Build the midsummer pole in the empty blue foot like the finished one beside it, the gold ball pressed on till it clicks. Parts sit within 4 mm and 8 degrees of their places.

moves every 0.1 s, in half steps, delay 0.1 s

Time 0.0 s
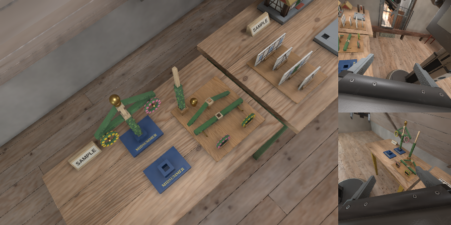C565 R595640296410542507492467594110e687582238 L471638231590540518524491403110e394622157

hold
B505500503
B517500509
B533501518
B546501526
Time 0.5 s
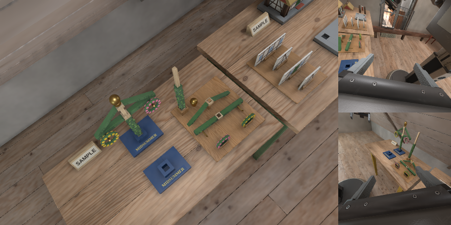C565 R592639300409542506490467594110e685582241 L469637232589541520526491404110e392622158

L493506509 B554502530
R493502505 B557502531
B553501529
B543501522
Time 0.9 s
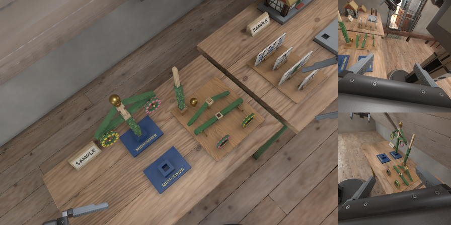C565 R568640325409542497482467593110e669582272 L451638247587540528534490407110e384622163

R505498495 B529500516
L505496495
hold
L506496493
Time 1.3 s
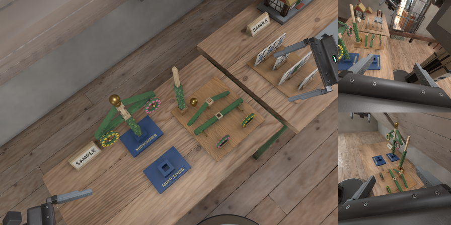C565 R557641335410543494478468592110e657582290 L444638253586540531538490408110e378622168

hold
hold
hold
R500500500
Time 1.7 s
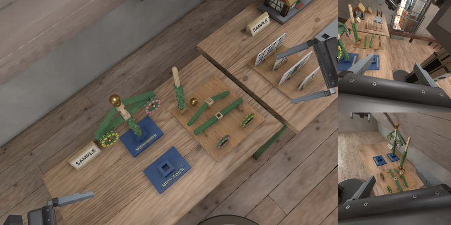C565 R558640334410543494478467592110e658582289 L444638252586541531538491408110e378622168

hold
hold
hold
hold
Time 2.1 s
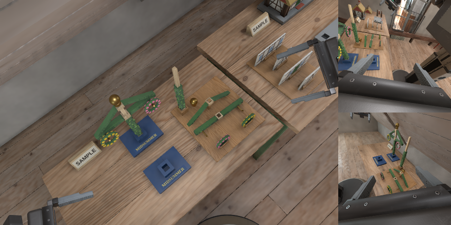C565 R558640334410542494478467592110e658582289 L444638251586541531538491408110e378622168

R477504509499496498460
R457506516496492493460
R443508521494490492460
R436506523492488490460e425646559
